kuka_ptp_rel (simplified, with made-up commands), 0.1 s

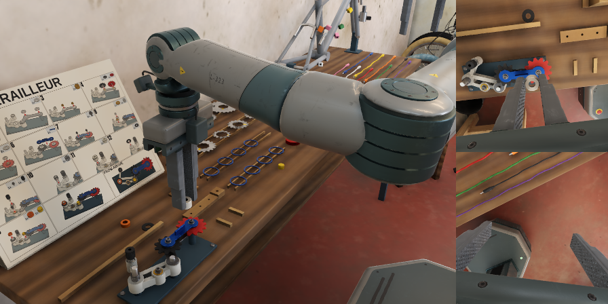R joints 121 95 -91 130 -72 114 -106, 326 -500 1009, 0 0 -100, -56 -83 0, 128. L joints 77 88 -72 97 91 -95 11, 457 641 896, 0 -1 -100, 2 -100 1, 22. Torso joints 609. Base. Camera 36 1135 1323, 49 -74 -46, -83 -55 0

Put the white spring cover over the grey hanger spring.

L: PTP_REL {A1 -0.49, A2 -0.28, A3 0.24, A4 -4.43, A5 -0.37, A6 0.27, A7 -4.80}
L: GRIP(18.7)
